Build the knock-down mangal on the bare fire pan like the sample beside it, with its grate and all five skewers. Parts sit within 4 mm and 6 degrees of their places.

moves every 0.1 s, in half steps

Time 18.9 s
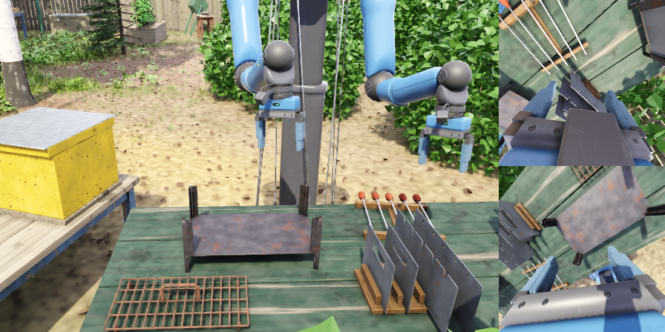C523 R522599515505599489408509538094e502569595 L627610510499599486570490429094e606575592

hold
B503497494
B509490479
B516482461
B520476449
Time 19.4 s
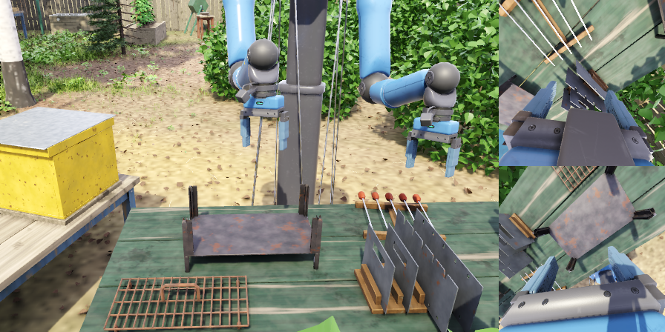C523 R507599515503599488411508545094e495569595 L612610501497599485564491424094e598575586

B521474446
B519477453
B513485468
R512494507
hold
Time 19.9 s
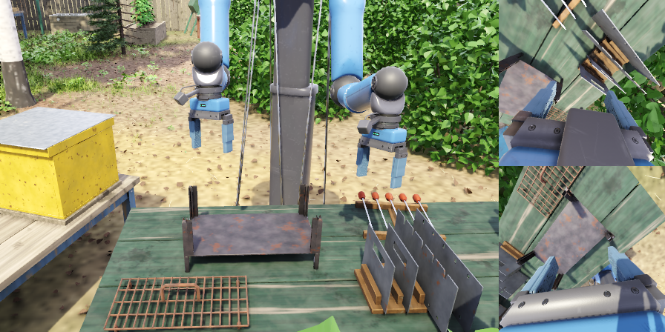C523 R478600516503599488417510556094e477569598 L580610489497599487554490417094e578575573

hold
hold
hold
hold
hold
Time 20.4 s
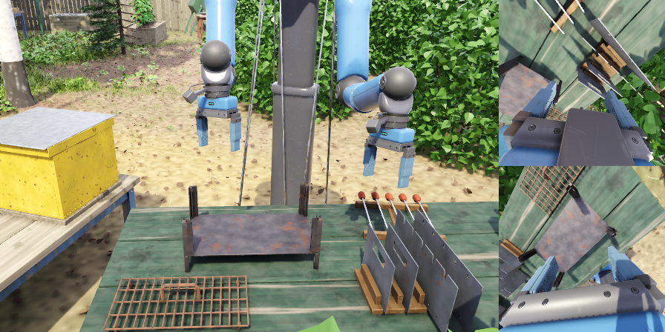C523 R482599516502599488417509555094e478569598 L584610489496599486555491417094e579575574

hold
hold
hold
R490496508498504500500 L500502490502512498500 B500500500
R467496517494508500460 L491506478502526496460
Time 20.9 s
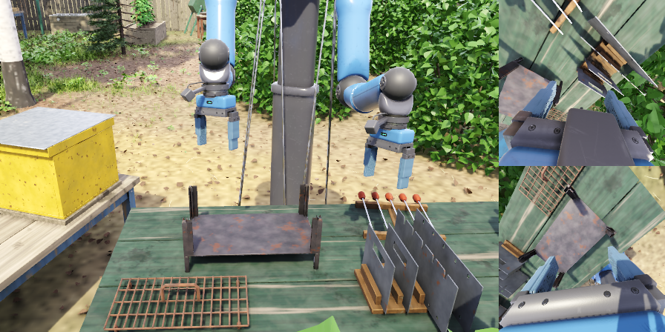C523 R480599517502599487418509557094e478570599 L583610488496599487549491413094e579575573

R437502529488518499460 L485508473504544492460
R412506542484528501460 L487510477507560488460
R403500554484534501500 L493512482507570486460
R403490560488536503460 L497514482505572486460
R407482564494534504467 L497514480501572484469
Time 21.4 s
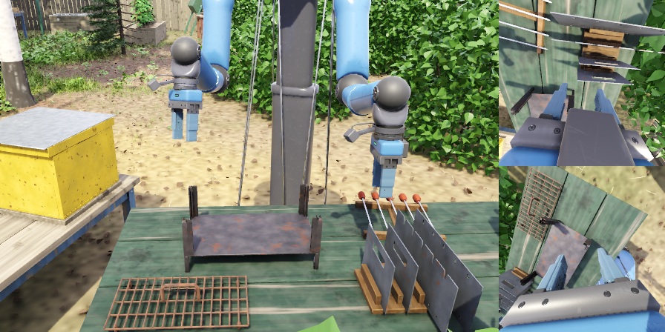C523 R455598530495597474437517576054e473575615 L580614482502600493490493401054e578572564

R409478564496532502500 L495514474499572484500
R407476564498532502500 L493516470497572484500
R403476564498532502500 L491514468495572484500
R403480566496530502500 L491514470493570484500
R403482566492532506500 L491514472491570484500
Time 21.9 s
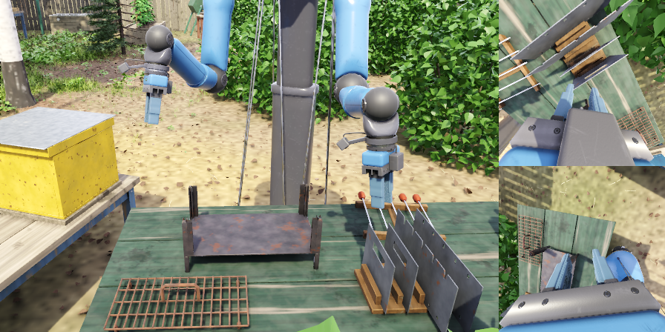C523 R429592548486595473462521590040e470577624 L578618473511598484429496430032e576571562

R403478566492532508500 L491512474489572487500
R405476564494532508500 L491508474488570489500
R407478562496532506500 L491510472486568491500
R413484556496530506500 L489512471488566493500
R436496539498522504500 L491516476490550496500
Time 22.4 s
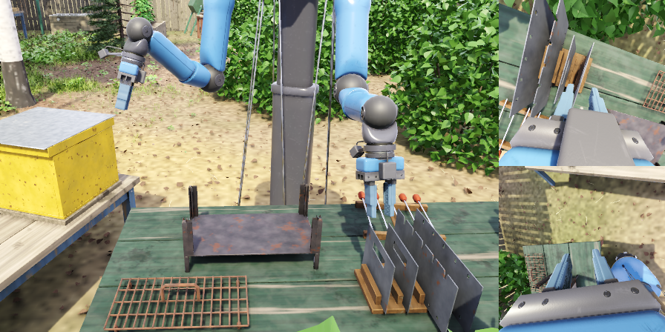C523 R405587565473592473488525596040e468577627 L576622466503595468401499486032e576572564

R463508522500512504500 L493518482492532498500
R483510511 L498514492496516500500
R496504504
R500500500500500500500
hold
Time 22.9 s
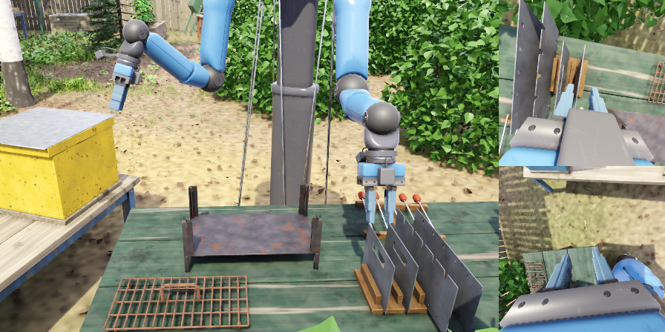C523 R401588567471592473491525596040e468577628 L575624464500594465400499497032e576572564

hold
L500512498
L502526496502498498500
L506540492
R502498500 L507548488500498498500
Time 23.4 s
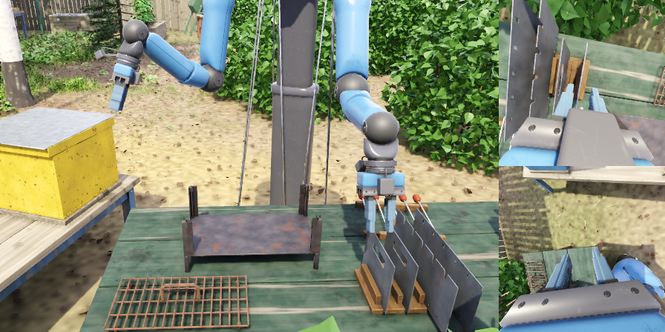C523 R401588567471592474491525596040e468577628 L576631463502594466400500496032e576572563

L505548488
L503540488
L500532490
L500524492
L500514496
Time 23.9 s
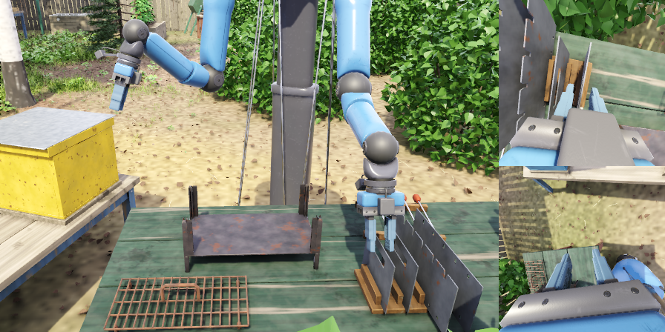C523 R401588567471592474491525596040e468577628 L577640460502594466400501495032e576570558

hold
L500498500
hold
hold
L500500500500500500468
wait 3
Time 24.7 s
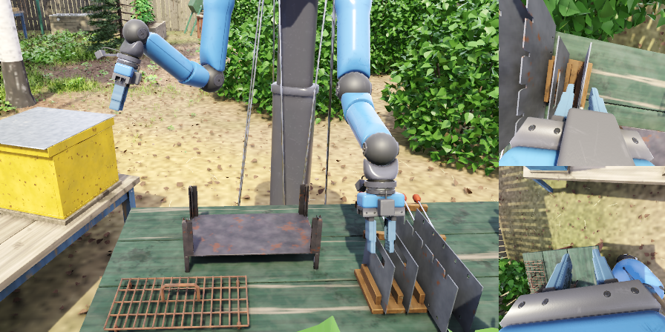C523 R401588567471592474491525596040e468577628 L577641460502594466400501495031e576570558

hold
hold
L500496500
L502482500
L502464500
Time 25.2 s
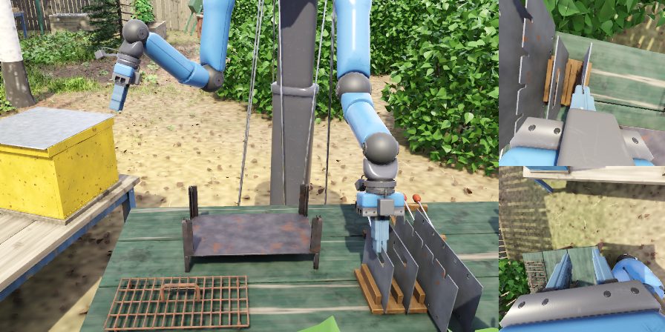C523 R401588567471592474491525596040e468577628 L576639460502594466400500495002e576570558

L500448500
L494434504
L473416513500500498500
L451408522
L433410527502502498500
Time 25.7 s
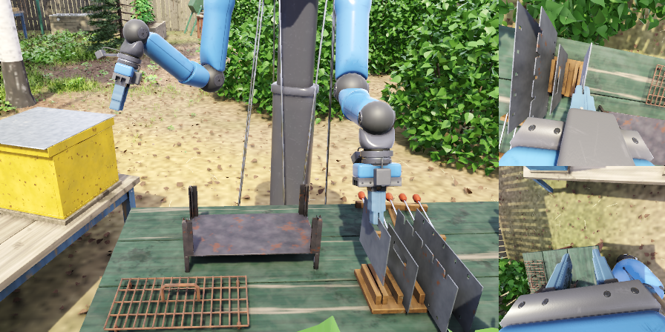C523 R402588567471592474491525596040e468577628 L571620462503594467400501495002e574571561

L420414532
L410424536502500498500
L404434538
L396448539500502500500
L390460541
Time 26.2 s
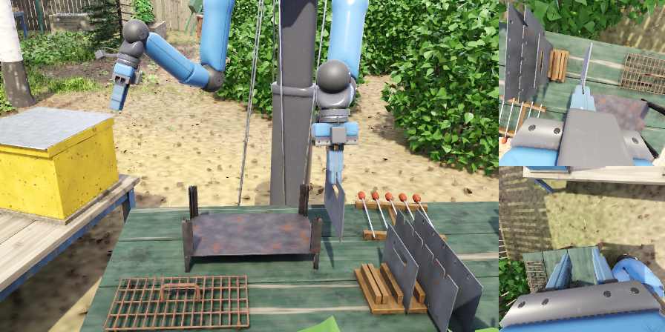C523 R401588567471592474491525596040e468577628 L547601472504595468400503496002e567571563

L388474541
L386486541498500502500
L386496543
L386500541500500504500
L386502541
